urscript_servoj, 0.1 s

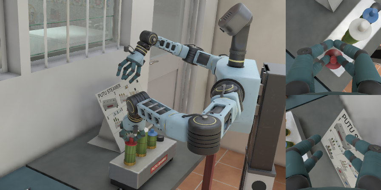R joints 86 52 -67 104 -88 75 -89, 542 -135 347, 37 45 -82, 77 -64 0, 45, tips 19 -31 131, 19 31 130, -19 31 131, -19 -31 131. L joints 71 83 -75 129 -80 57 -116, 414 196 219, 22 -52 -83, -92 -40 0, 0, tips 19 7 130, 19 -7 130, -19 -14 131, -19 14 131. Torso joints 737. Base. Camera 119 1395 826, 20 -92 -33, -97 -23 7
servoj([1.4966, 0.9155, -1.1648, 1.8105, -1.5384, 1.3027, -1.5572]) # right
rq_move(151) # right
set_thumb([0.019, -0.031, 0.131]) # right
set_index([0.019, 0.031, 0.130]) # right
set_middle([-0.019, 0.031, 0.131]) # right
set_ring([-0.019, -0.031, 0.131]) # right
servoj([1.2441, 1.4550, -1.3169, 2.2443, -1.3903, 0.9872, -2.0278]) # left
rq_move(255) # left
set_thumb([0.019, 0.007, 0.130]) # left
set_index([0.019, -0.007, 0.130]) # left
set_middle([-0.019, -0.014, 0.131]) # left
set_ring([-0.019, 0.014, 0.131]) # left
set_torso([0.737])
set_base([0.000, 0.000, 0.0000])

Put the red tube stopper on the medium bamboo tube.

servoj([1.4975, 0.9164, -1.1641, 1.8122, -1.5378, 1.3035, -1.5560]) # right
rq_move(150) # right
set_thumb([0.019, -0.032, 0.131]) # right
set_index([0.019, 0.031, 0.131]) # right
servoj([1.2416, 1.4549, -1.3182, 2.2444, -1.3879, 0.9830, -2.0289]) # left
set_thumb([0.019, 0.005, 0.130]) # left
set_index([0.019, -0.004, 0.130]) # left
set_middle([-0.019, -0.010, 0.130]) # left
set_ring([-0.019, 0.008, 0.130]) # left
set_base([0.000, 0.000, -0.0005])
